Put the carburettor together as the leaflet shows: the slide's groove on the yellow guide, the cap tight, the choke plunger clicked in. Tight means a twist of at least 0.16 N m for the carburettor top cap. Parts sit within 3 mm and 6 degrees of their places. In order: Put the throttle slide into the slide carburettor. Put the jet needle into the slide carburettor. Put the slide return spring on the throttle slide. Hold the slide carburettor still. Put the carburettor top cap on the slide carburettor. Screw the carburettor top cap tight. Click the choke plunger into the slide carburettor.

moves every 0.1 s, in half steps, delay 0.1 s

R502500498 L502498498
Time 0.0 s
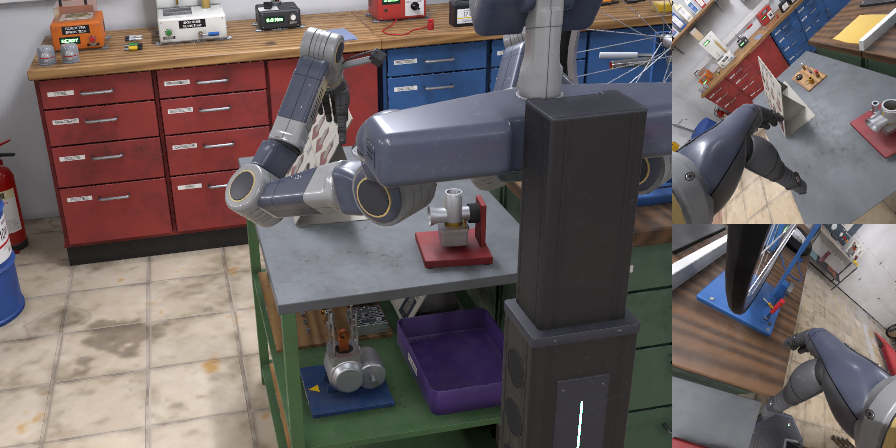C525 R614659689496600503600504506096t515488623i521606624m504606625r487607622l472604602e561648625 L495647676507600507500507400096t515512623i521394624m504394625r487393622l472396602e457653602

Rm500498500
Ri498500500m500481499r500489501l500498501
Ri496500500m500456485r500458494l502476507
Ri495500500m502444462r502436467l506446496
Rm502457456r503447447l507438468
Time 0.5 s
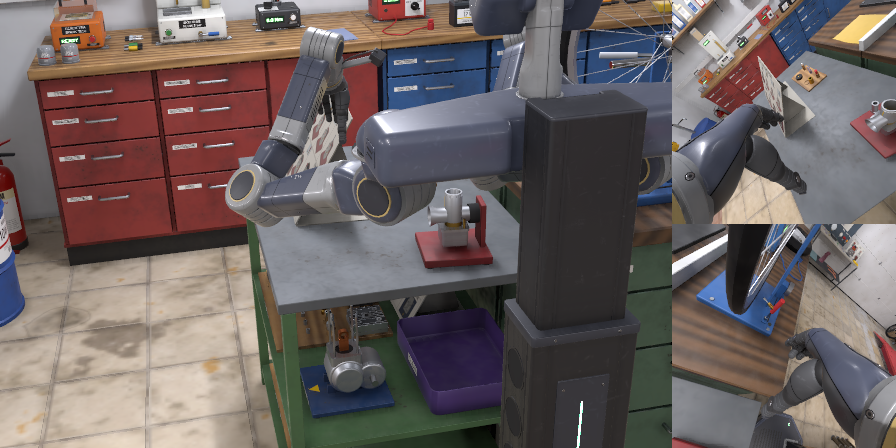C525 R614659689496600503600504506081t515488623i518606624m504563611r488565615l474579609e561648625 L495647676507600507500507400096t515512623i521394624m504394625r487393622l472396602e457653602

Ri498500500m502481467r502476454l504461454
Rr501496475l501488464
Rm500499493l501500483
Rm500500496r500500497l501500495
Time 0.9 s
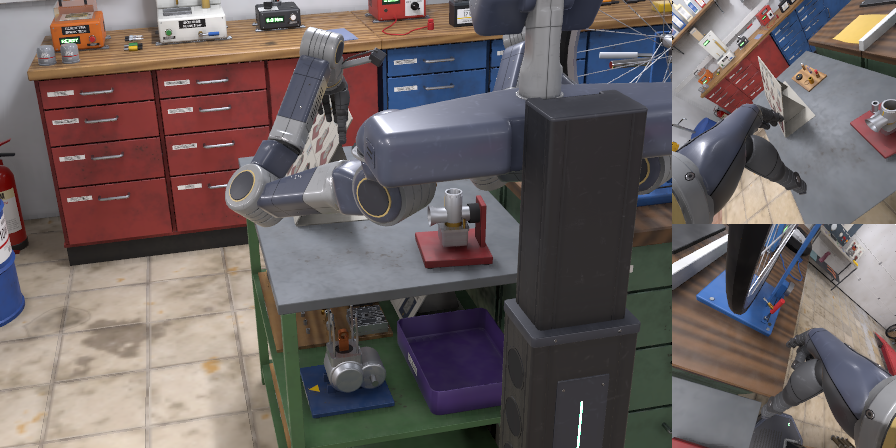C525 R614659689496600503600504506072t515488623i516605624m506544577r490540568l478539563e561648625 L495647676507600507500507400096t515512623i521394624m504394625r487393622l472396602e457653602

Rl501500496e493484496
Rl500500498e482464488
Rr500500499e479456483
Re480450481
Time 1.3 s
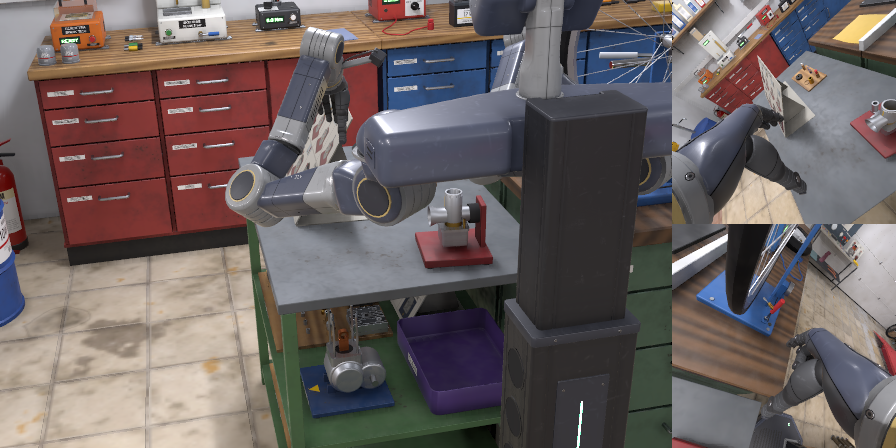C525 R614659689496600503600504506072t515488623i516605624m506544575r490540567l479539560e558642623 L495647676507600507500507400096t515512623i521394624m504394625r487393622l472396602e457652602

Re483446484
hold
Re497488495
hold
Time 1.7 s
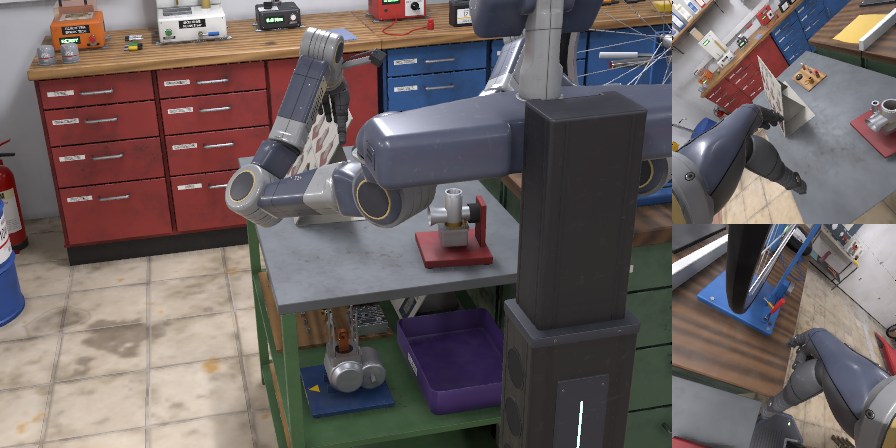C525 R614659689496600503600504506072t515488623i516605624m506544575r490540566l479539560e555635620 L495647676507600507500507400096t515512623i521394624m504394625r487393622l472396602e457652602

hold
R503500497
hold
R502500498e502502502 L502500498e502504502
R502504498e502504502 L503502497e502506502
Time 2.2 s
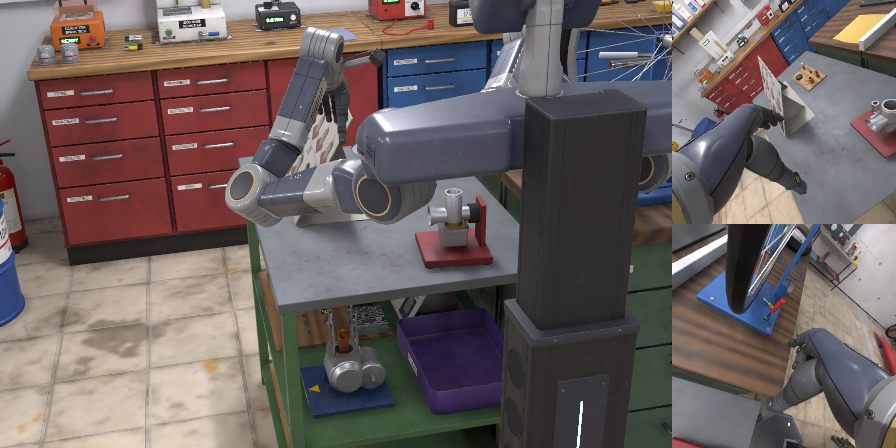C525 R614659689496600503600504506072t515488623i516605624m506544575r490540566l479539560e555635620 L495647676507600507500507400096t515512623i521394624m504394625r487393622l472396602e457653602

L503502497e500506502
L502500498
hold
hold
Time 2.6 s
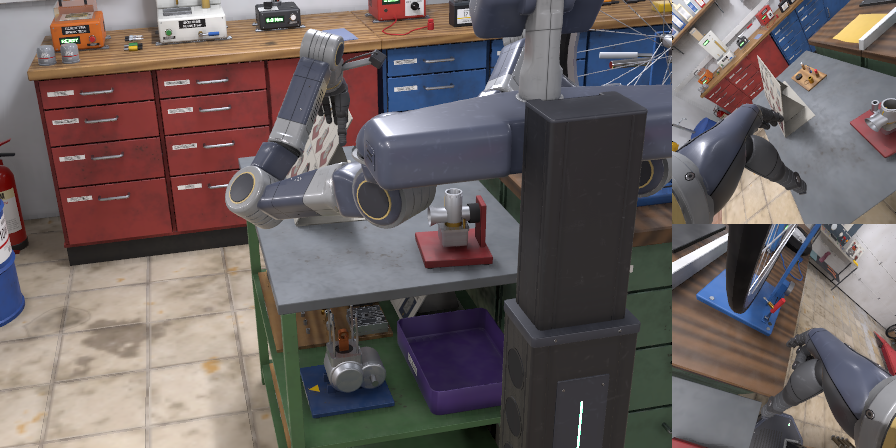C525 R614659689496600503600504506072t515488623i516605624m506544575r490540566l479539560e555635620 L495648676507600507500507400096t515512623i521394624m504394625r487393622l472396602e457653602

hold
hold
B501498507
B504496518
B507493531
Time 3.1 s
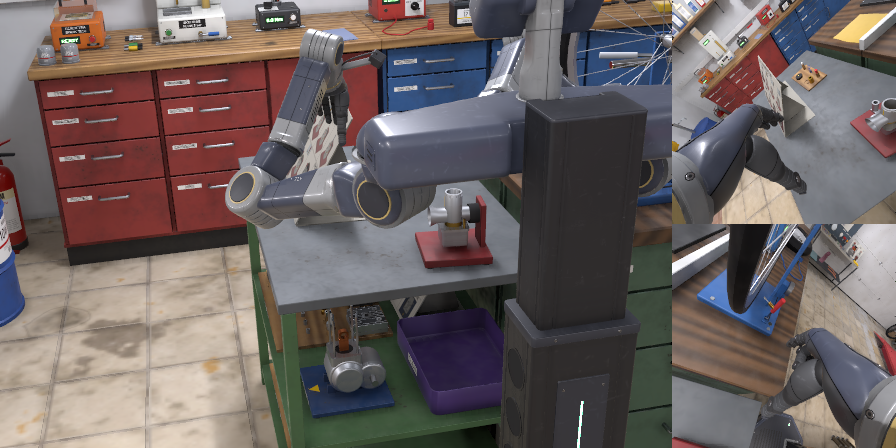C525 R612659690496600503600504508072t515488623i516605624m506544575r490540566l479539560e554635621 L493648675507600507502507400096t515512623i521394624m504394625r487393622l472396602e457653600

B510490542
B512487552
B514486561
B516485568
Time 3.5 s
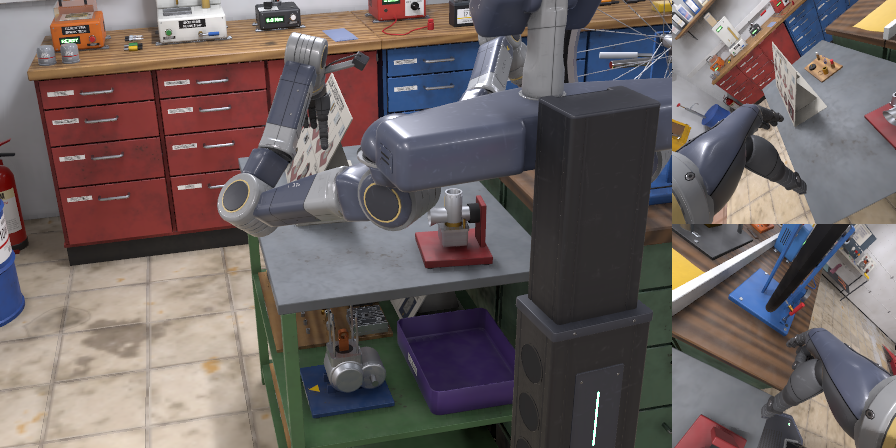C525 R596659701496600503598504522072t515488623i516605624m506544575r490540566l479539560e547635623 L480648669506600508515507401096t515512623i521394624m504394625r487393622l472396602e454653588

B517483572
B518483574
B518483575
B517484572
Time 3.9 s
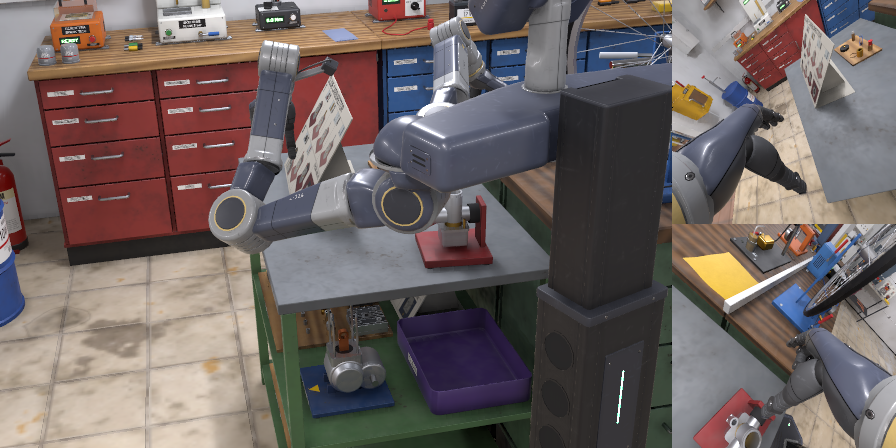C525 R567659712495600502590504543072t515488623i516605624m506544575r490540566l479539560e537635626 L461648655504600509537507407096t515512623i521394624m504394625r487393622l472396602e454653570

B515485567
B514486561
B512488553
B510490542
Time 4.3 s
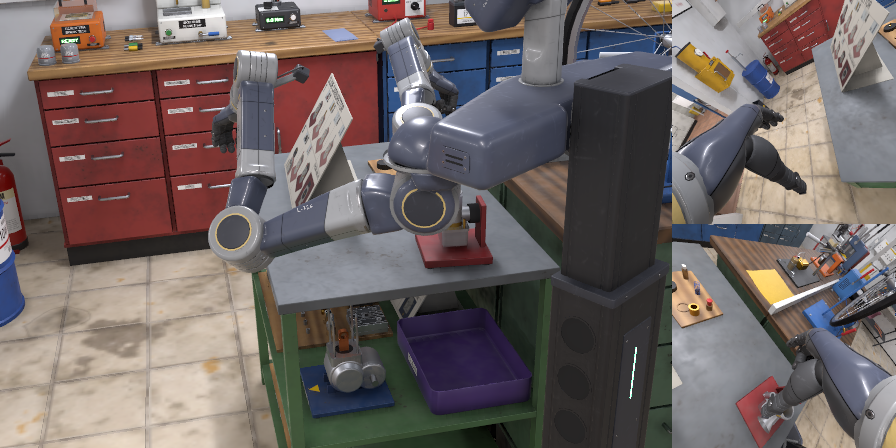C525 R539659715495600501580504560072t515488623i516605624m506544575r490540566l479539560e527635625 L447648638502600509555507417096t515512623i521394624m504394625r487393622l472396602e456653555

B507493530
B504496518
hold
hold
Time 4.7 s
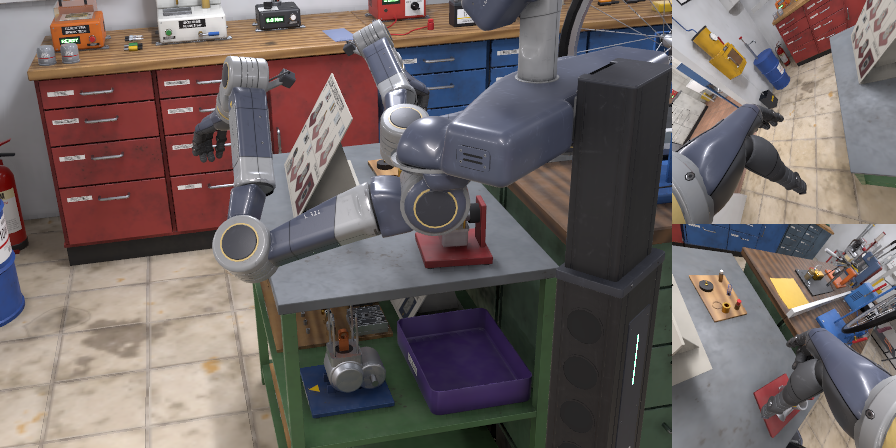C525 R528659716495600500575504566072t515488623i516605624m506544575r490540566l479539560e524635625 L442648631502600510561507421096t515512623i521394624m504394625r487393622l472396602e458653550

hold
hold
hold
R504508519500498500500t500505501i499495501
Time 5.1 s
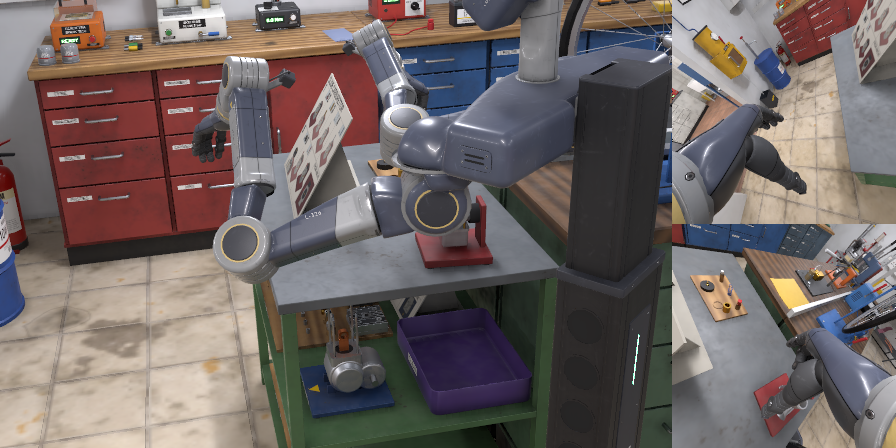C525 R528659715495600500575504566072t515488623i516605624m506544575r490540566l479539560e524635625 L442648631502600510561507421096t515512623i521394624m504394625r487393622l472396602e458653550

R506516540502494498500t500512501i499489501
R508528567505478495500i500489501
R507538588508462492500t500513500i500487500e500522545
R507538590510452490500t500513500i500487500e502522537
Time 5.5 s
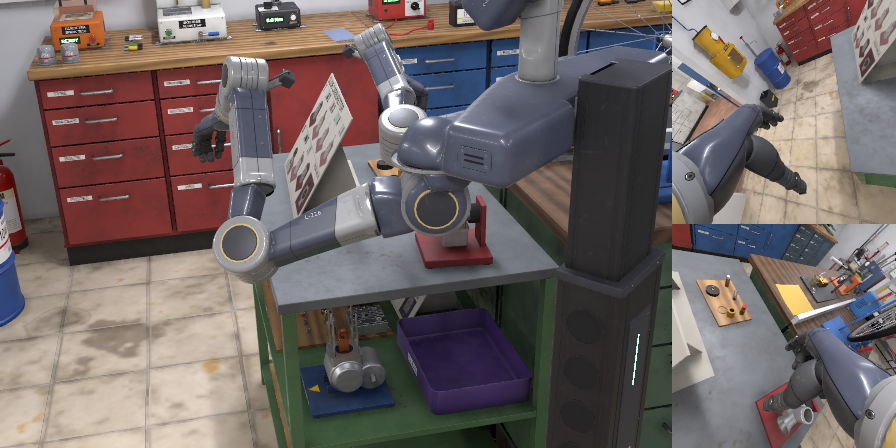C525 R529664727498600502566500575055t515499624i515594625m506544575r490540566l479539560e524638633 L442648631502600510561507421096t515512623i521394624m504394625r487393622l472396602e458653550

R506534583513444488500t500514500i500487500e502516527
R508532577511442486500t500503500i500498500
R506532575510444484500t500513499i501488499m500500498r500501499l500500499
R506534577510444482500t500502500i500496500m500500499r500501500l501500500
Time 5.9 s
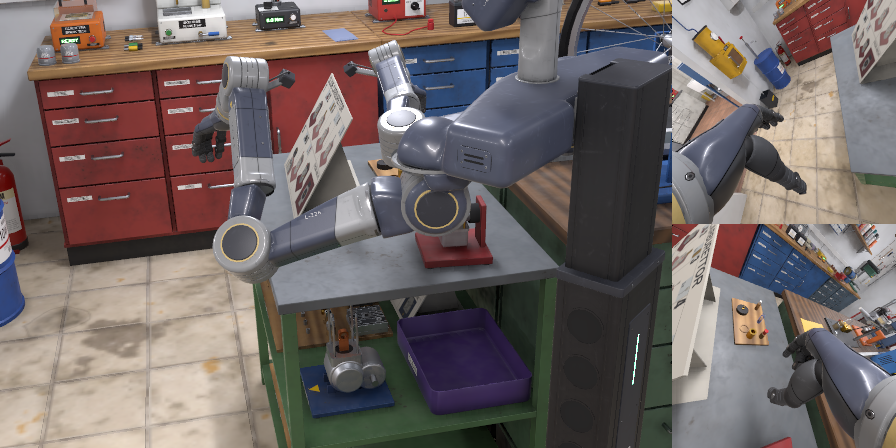C525 R530672745506599510530489595038t515511624i515583625m506544575r490540566l479539560e525641640 L442648631502600510561507421096t515512623i521394624m504394625r487393622l472396602e458653550

R505534579508442481500t500503500i500495500
R507534579506442481500t500505500i500494500e512494558
R508534577507444479500t501520497i502480496m500500498r500500497l500500498e516490567
R506536575505444479500t500503500i500496500m500500501r500499500l499500500
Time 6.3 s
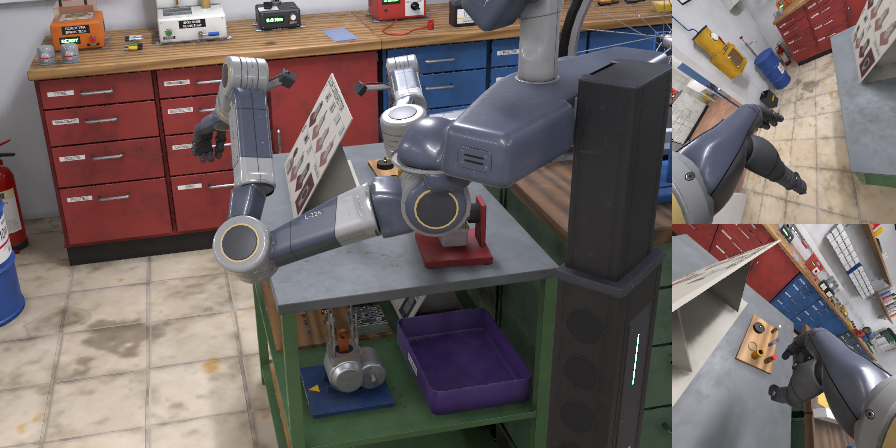C525 R532680763515597518486484598026t515518624i515574625m506544574r490541566l479539559e528641653 L442648631502600510561507421096t515512623i521394624m504394625r487393622l472396602e458653550

R505540573503444478500t500495501i499507501l500500501
R505546571501444476500r500500502l500500501
R504554566502446474500
R504570558501450476500
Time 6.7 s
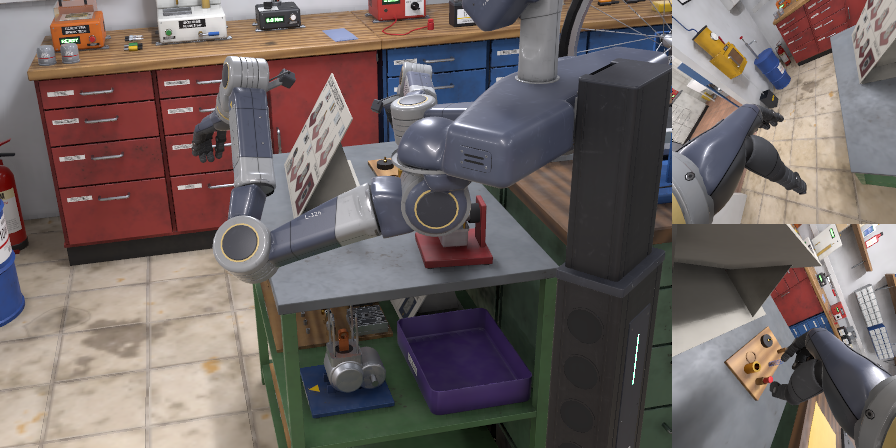C525 R533690780523593527445490583027t515517625i515576625m506544574r490540566l479539560e536643671 L442648631502600510561507421096t515512623i521394624m504394625r487393622l472396602e458653550

R503580552498458479500e561528577
R503574533499472487500e550526552
R501560513501486494500e529526525
R500538500
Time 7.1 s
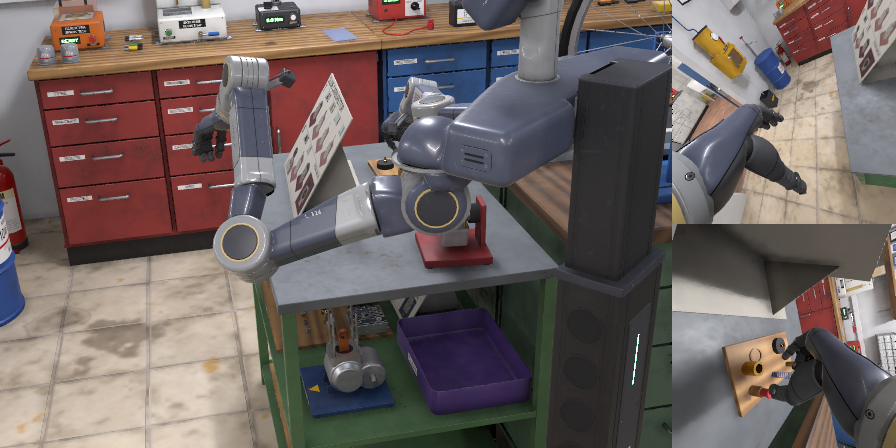C525 R534706790528590532425500566029t515516625i515577626m506544574r490540566l478539559e546649682 L442648632501600509561507421096t515512623i521394624m504394625r487393622l472396602e458653550

R500516498
R500504498
hold
hold
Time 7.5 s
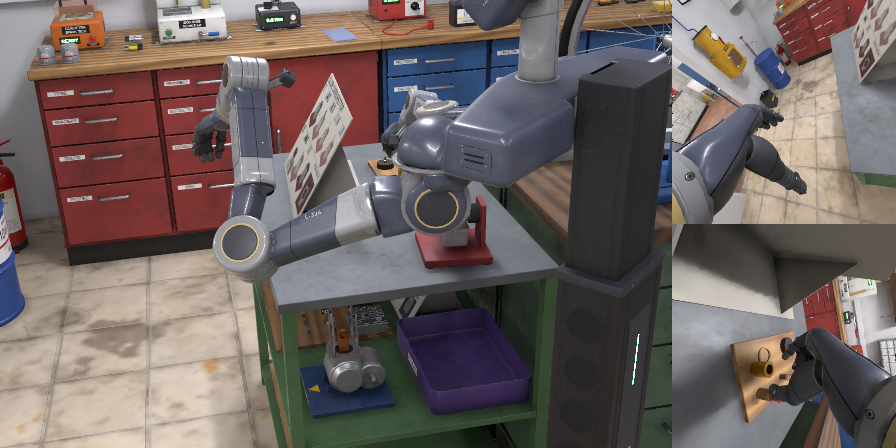C525 R533710790528590533424500565029t515516625i515577626m506544574r490540566l478539559e547650682 L442648631502600510561507421096t515512623i521394624m504394625r487393622l472396602e458653550

hold
hold
R503498497
R503496495
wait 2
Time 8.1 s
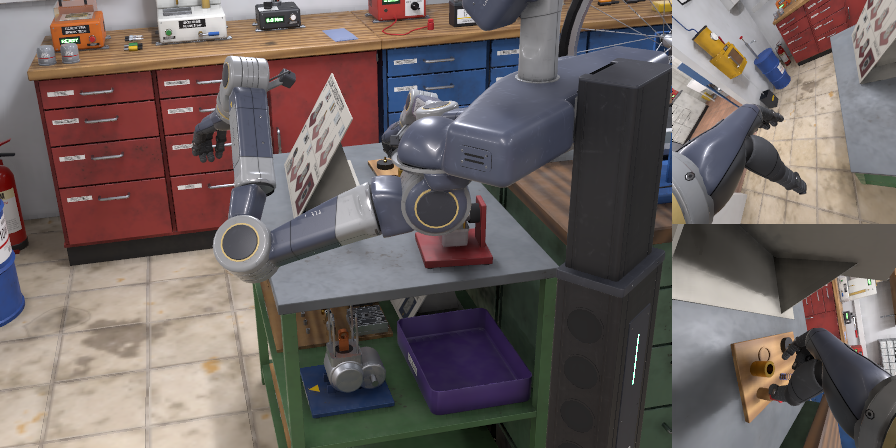C525 R533710789528590533424500565029t515516625i515577626m506544574r490540566l478539559e546650681 L442648632502600509561507421096t515512623i521394624m504394625r487393622l472396602e458653550

hold
R500508498t500507500i500495500
R498518498
R500526498498500500500i500494500
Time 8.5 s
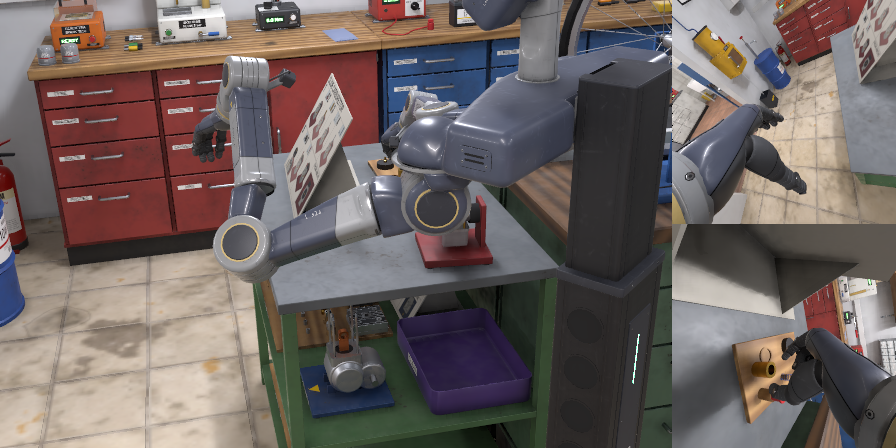C525 R533712789528590533424500565023t515521625i515574626m506544574r490540566l478539559e547651682 L442648632502600510561507421096t515512623i521394624m504394625r487393622l472396602e458653550

R500526498t500506500i500494500
R500520498t500505500i500494500
R503514497t500505500i500494500
Rt500501500i500494500
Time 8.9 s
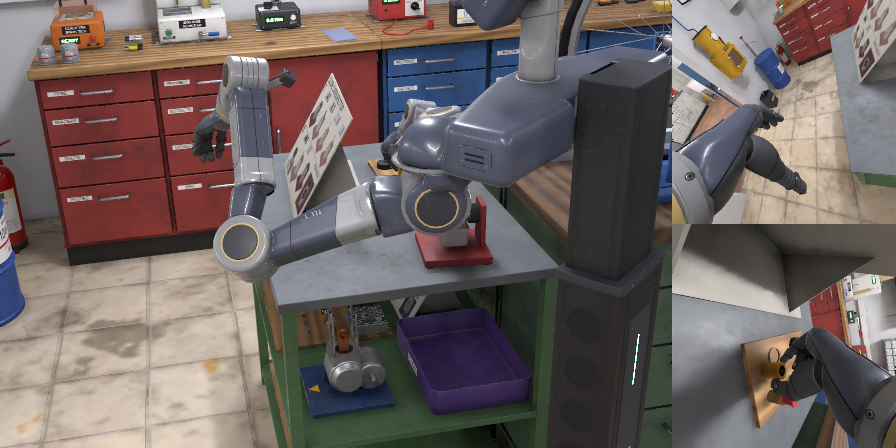C525 R533717789529590532424501565015t515526625i515567626m506544574r490540566l478539559e549654683 L442648632502600510561507421096t515512623i521394624m504394625r487393622l472396602e458653550

Rt500502499i500498499
R500498498t500506498i500495498m500500499r500500499
Rt501508498i501494498m500500497r500500497l501500497
hold
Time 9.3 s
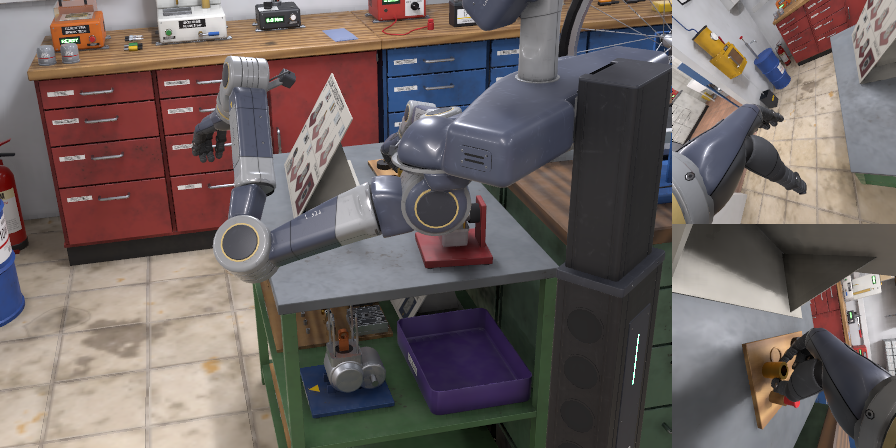C525 R533717789528590532424501565013t515527624i515566625m506544574r490540565l479539559e549654683 L442648632502600509561507421096t515512623i521394624m504394625r487393622l472396602e458653550

R503496497m500500497r500500497
R503490497m500500497r500500497l500500498
R503480497t500506499m500500497r500500497l500501498
R507456497
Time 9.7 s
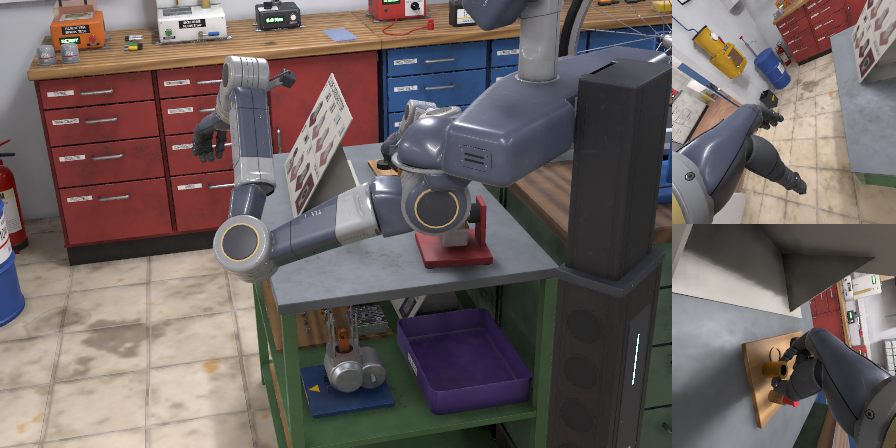C525 R533715789528590532424501565013t516527624i516566625m506544570r490540561l479539556e548653682 L442648632502600509561507421096t515512623i521394624m504394625r487393622l472396602e458653550

R516436493500498502500m500500497r500501498l500501498e483466492
R536424487500494502500e479454491
R555422481500492500500
R568426478500492500500
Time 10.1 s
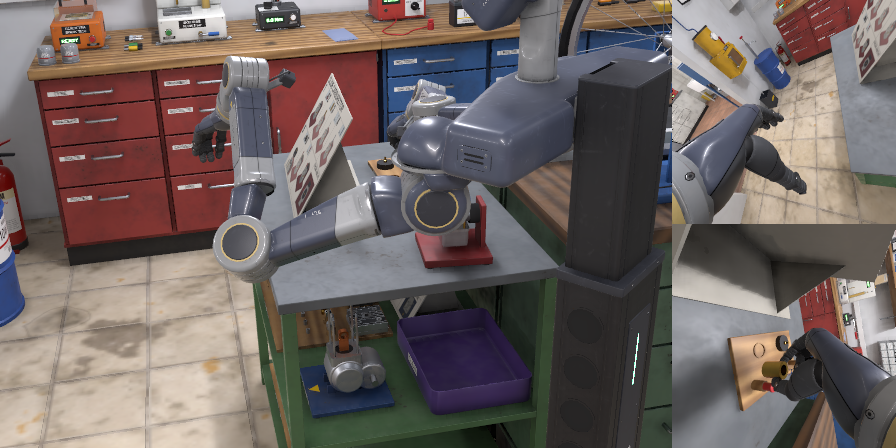C525 R540700787526590534421500562013t516527624i516566625m506544567r490541560l479540554e543644680 L442648632502600509561507421096t515512623i521394624m504394625r487393622l472396602e458653550

R574430479500494500500
R574430479498494500500e501458506
R574430479498492500500e505456507
R572436479498494500500e511462515
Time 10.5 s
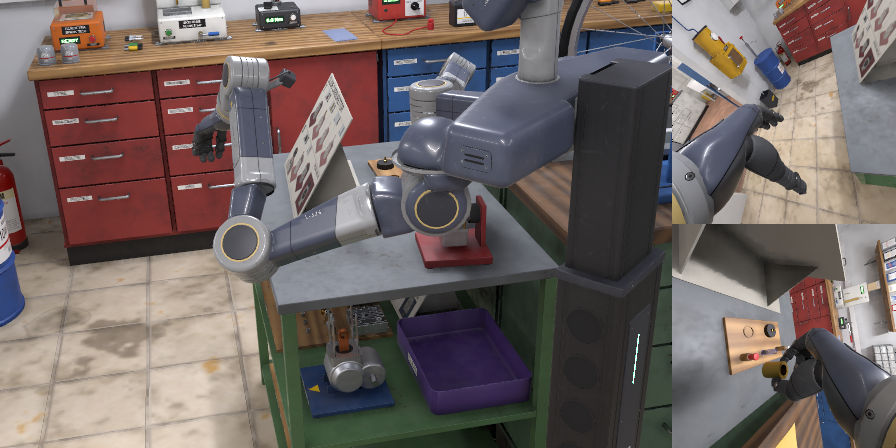C525 R555685783524590535418500558013t516527624i516566625m506544567r490541560l479540554e542635680 L442648632502600509561507421096t515512623i521394624m504394625r487393622l472396602e458654550

R564442481498496498500e510466510
R546456486e507478506
R528472492500500500500
R515486497
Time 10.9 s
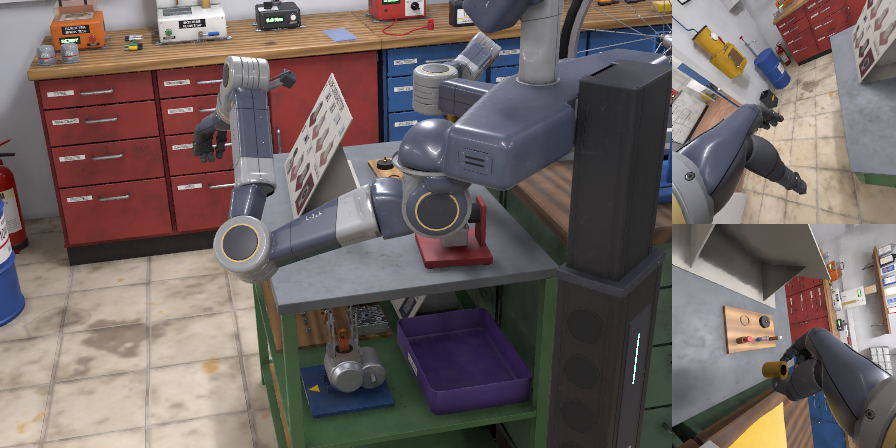C525 R566676780524590535417500556013t516527624i516566625m506544567r490541560l479540554e544630681 L442648632502600509561506421096t515512623i521394624m504394625r487393622l472396602e458654551

hold
hold
hold
hold
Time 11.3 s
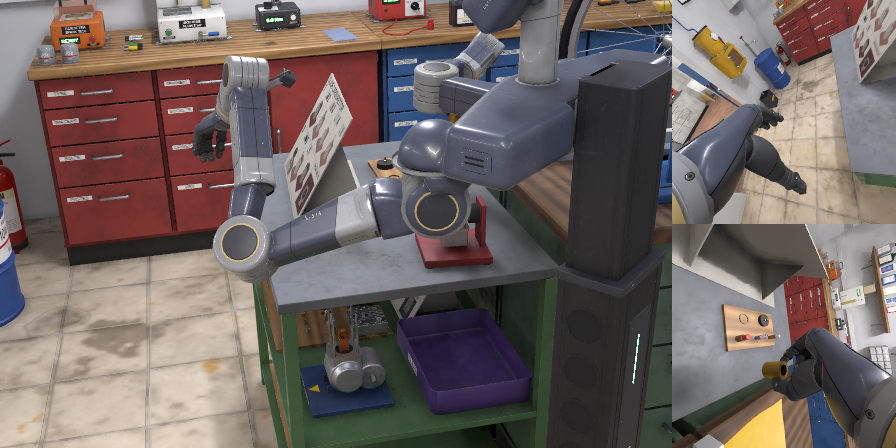C525 R566675780524590535417500556013t516527624i516566625m506544567r490541560l479540554e544630682 L442648632502600509561507421096t515512623i521394624m504394625r487393622l472396602e458654551

hold
B496501505
B489502515
B480503526
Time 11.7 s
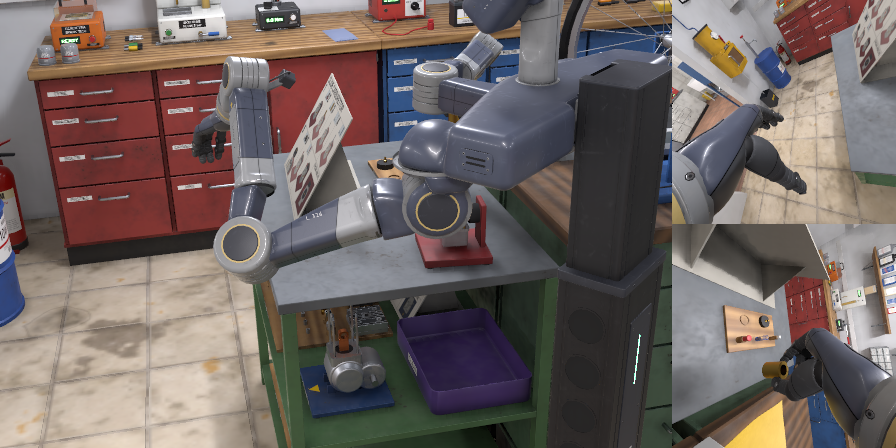C525 R563676779523591535416501554013t516527624i516566625m506544567r490541560l479540554e543630679 L442648628502600509563506422096t515512623i521394624m504394625r487393622l472396602e459654547

B472505535
B465506544
B459506552
B453506560
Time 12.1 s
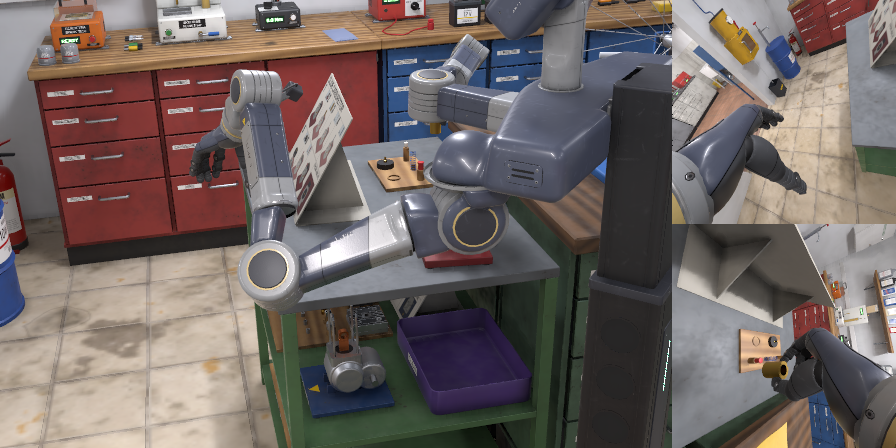C525 R547675763518590538410500543013t516527624i516566625m506544567r490541560l479540554e540629662 L447648597500600510573507431096t515512623i521394624m504394625r487393622l472396602e475654519

B448507566
B444507571
B441508575
B440508578
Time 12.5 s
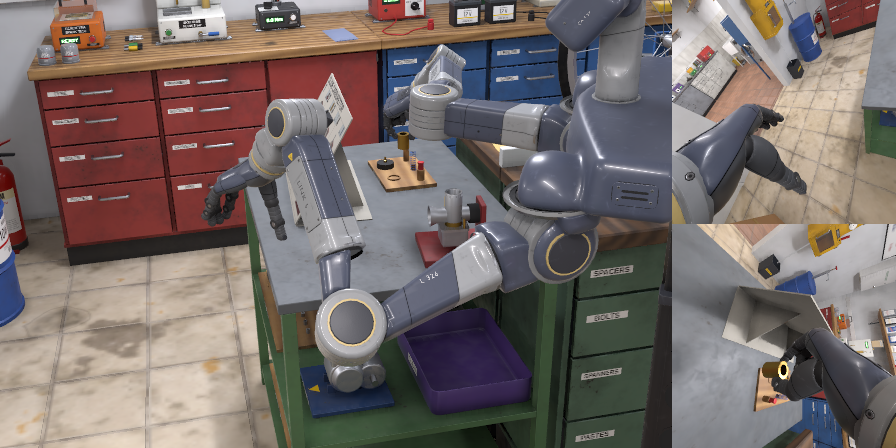C525 R525675733510590542403500522013t516527624i516566625m506544567r490541560l479540554e540630634 L463648550498600509586506449096t515512623i521394624m504394625r487393622l472396602e507654480

B439508578
R502500500 B439507577
B441507575
B444507573
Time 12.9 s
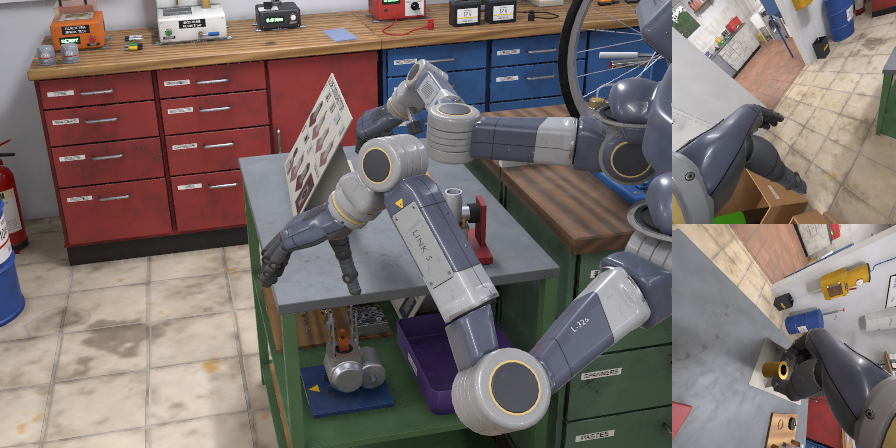C525 R509675696500590543400500499013t516527624i516566625m506544567r490541560l479540554e547630604 L492648504496600509595507471096t515512623i521394624m504394625r487393622l472396602e551654447

B447507568
B452507562
B458506554
B464505546
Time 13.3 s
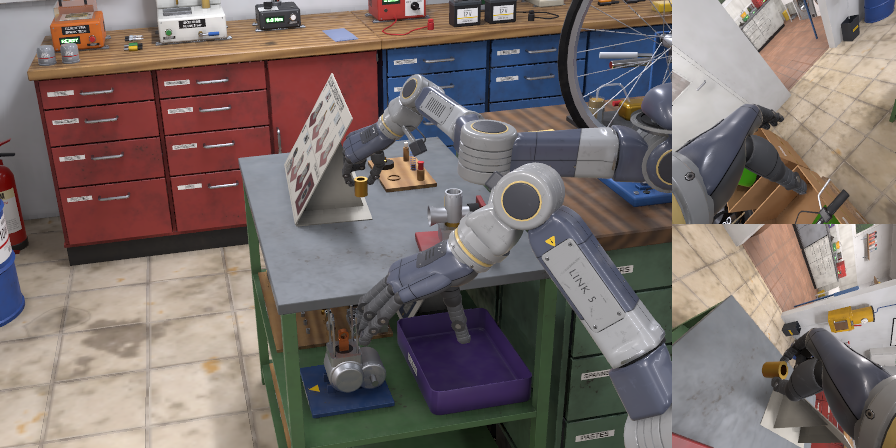C525 R503675665491590542402500479013t516527624i516566625m506544567r490541560l479540554e558630581 L523648473494599508599507490096t515512623i521394624m504394625r487393622l472396602e592654428

B470505537
B478504528
B487502518
B495501508
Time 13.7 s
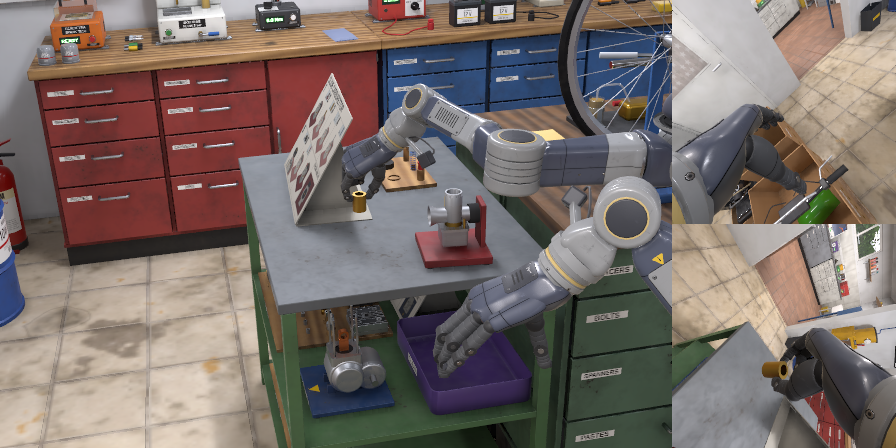C525 R502675650487590541404500471013t516527624i516566625m506544567r490541560l479540554e564630571 L540648460493599507600507499096t515512623i521394624m504394625r487393622l472396602e612654422

hold
hold
hold
hold
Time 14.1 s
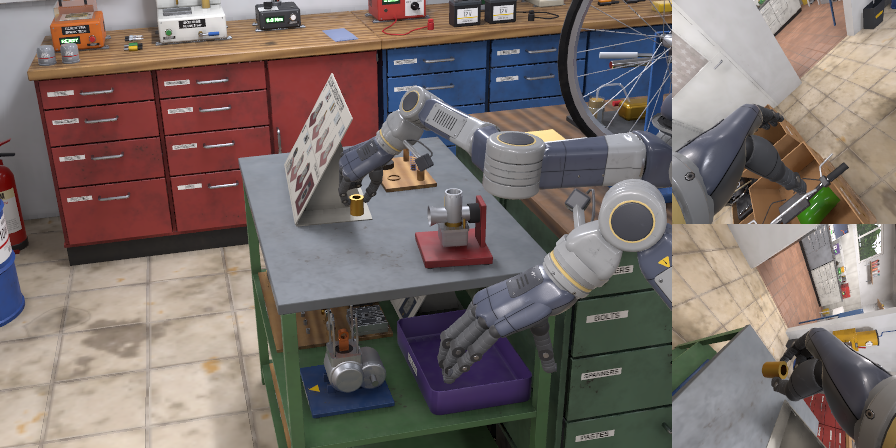C525 R501676650488590541405500470013t516527624i516566625m506544567r490541560l479540554e564630571 L539648460494600507600506499096t515512623i521394624m504394625r487393622l472396602e613654422

hold
hold
hold
R518498512
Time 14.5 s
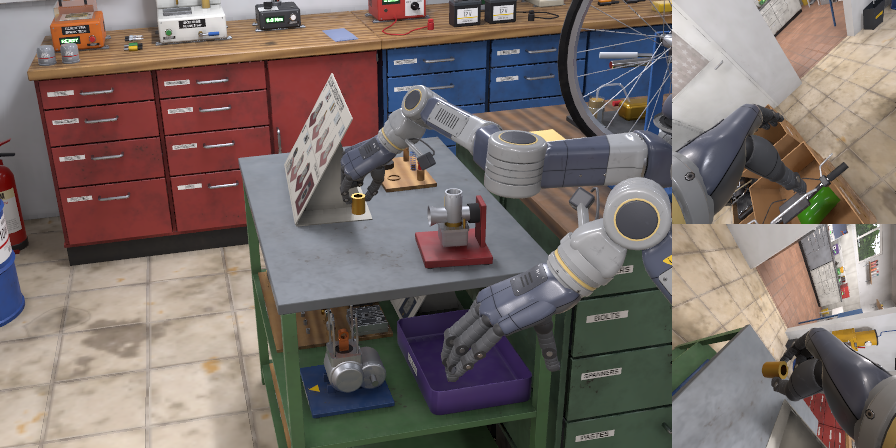C525 R501675649487590541405500470013t516527624i516566625m506544567r490541560l479540554e564630571 L540648460494600507600507499096t515512623i521394624m504394625r487393622l472396602e613654422

R541496529500498500500
R569494550500494500500
R590494565500490500500e495488550
R601494573498488500500e498482567 L504498501
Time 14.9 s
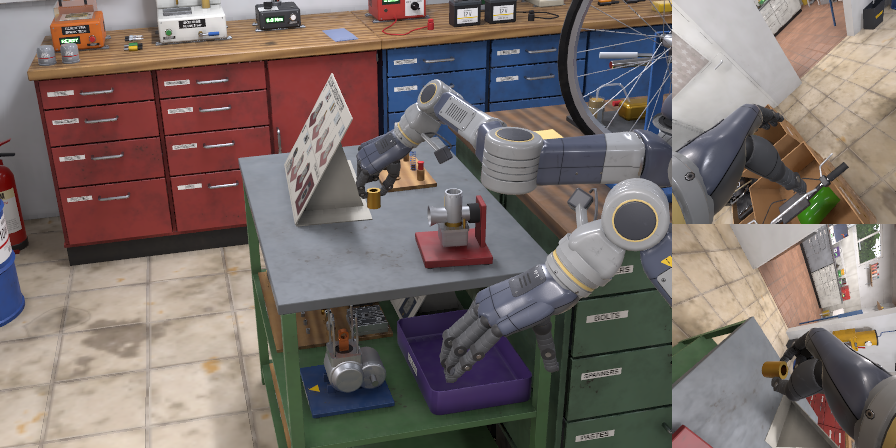C525 R515675659486590540406500466013t516527624i516566625m506544567r490541560l479540554e564628578 L540648460494600507600507499096t515512623i521394624m504394625r487393622l472396602e613654422

R602494576498486500500e501486578
R602496576498486498500e506492585
R601496573500486498500e511492588
R599500571500488500500e517498590
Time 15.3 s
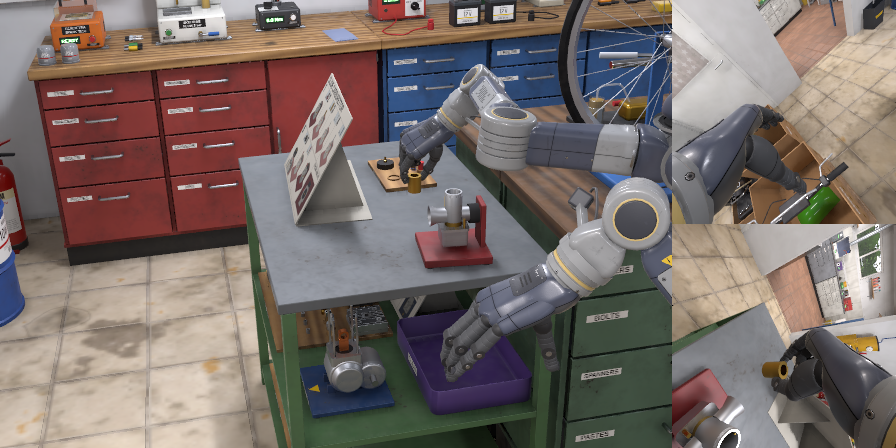C525 R537674676482591538410501456013t516527624i516566625m506544567r490541560l479540554e565626596 L540648460494600507600507499096t515512623i521394624m504394625r487393622l472396602e613654422

R596506568498490500500e523506591
R576514554498492500500e521512570
R552520536e516512547
R527518518
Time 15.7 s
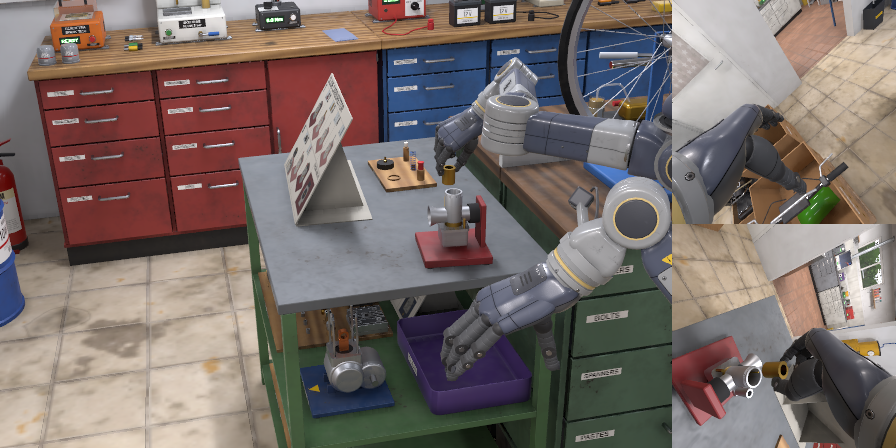C525 R554677688480591536413500451013t516527624i516566625m506544567r490541560l479540554e570627612 L540648461494600507600507499096t515512623i521394624m504394625r487393622l472396602e613654422

R509512504
hold
hold
hold
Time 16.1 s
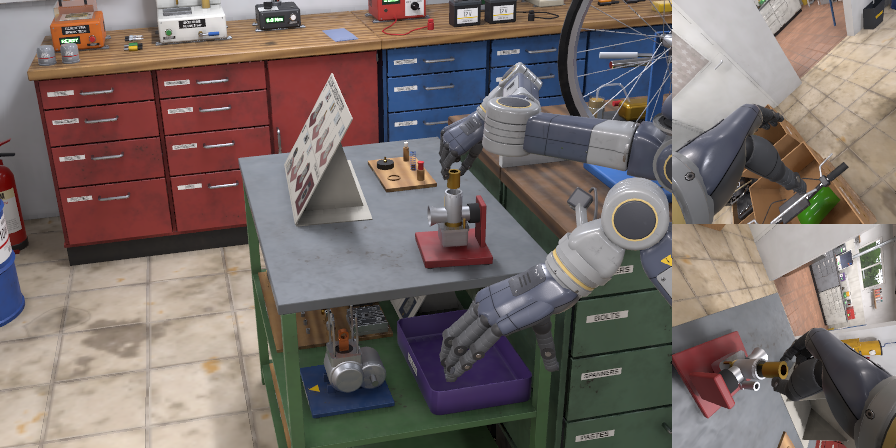C525 R554679688480591536413500451013t516527624i516566625m506544567r490541560l479540554e570629613 L540648460494600507600506499096t515512623i521394624m504394625r487393622l472396602e613654422

R505504497
R503512497502502500500
R501522496e495504493
R500526498
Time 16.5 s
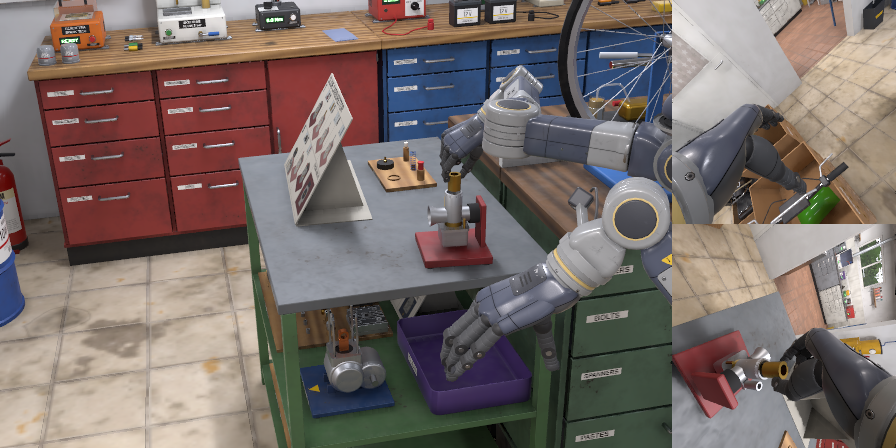C525 R554682688480591537412501452013t516527624i516566625m506544567r490541560l479540554e570629613 L540648460494600507600507499096t515512623i521394624m504394625r487393622l472396602e613653422

R502524498
R504518499
R502508498500500500500
hold
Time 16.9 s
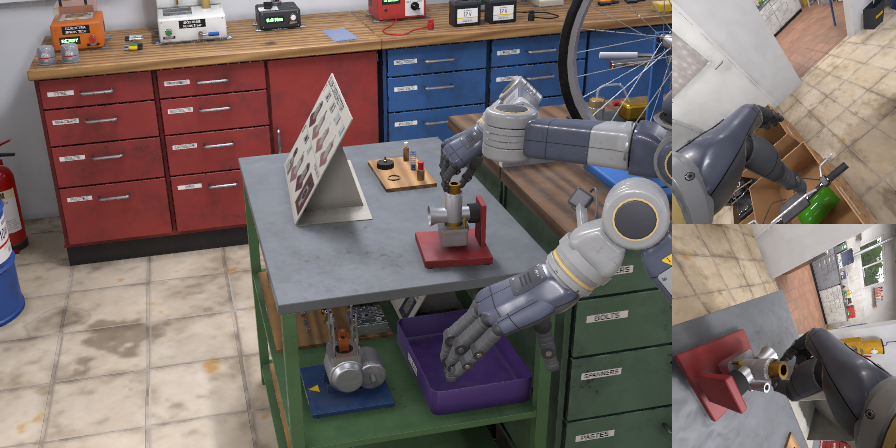C525 R555687688480591537412501452013t516527624i516566625m506544567r490541560l479540554e570632613 L540648460494600507600507499096t515512623i521394624m504394625r487393622l472396602e613653422

hold
hold
R502498498t499503499i500497499
Rt500499500i500499500
Rt500498500i500502500
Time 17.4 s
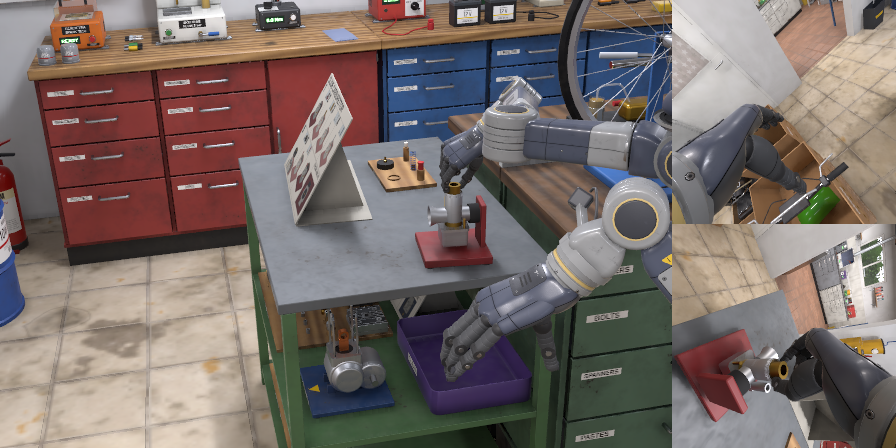C525 R555687688480591537412501452013t515527624i515566625m506544567r490541560l479540554e570632613 L540648460494600507600507499096t515512623i521394624m504394625r487393622l472396602e613653422

R502492498t500497500i500503500
R502474498t500497500
R503456505500502500500m500500502r500500502l500499502
R503440531504508499500r500500503l501498503
